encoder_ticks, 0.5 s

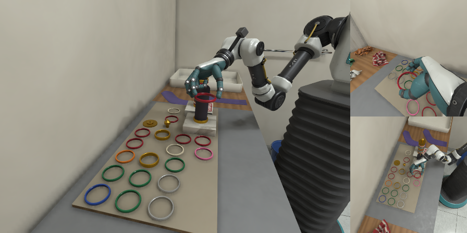R joints 34 5 109 13 -82 49, 620 -202 254, 42 56 -72, 86 -51 10, 62, tips 16 7 124, 24 82 125, 6 86 125, -10 41 63, -22 39 56. Torso joints 338. Base. Camera 982 186 438, -49 -75 -45, -84 54 2
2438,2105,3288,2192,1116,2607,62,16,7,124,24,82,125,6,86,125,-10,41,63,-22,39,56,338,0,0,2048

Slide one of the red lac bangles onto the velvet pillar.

2302,2332,3505,2192,1043,2875,47,15,10,124,24,82,125,6,83,125,-10,41,62,-21,39,56,338,0,0,2048
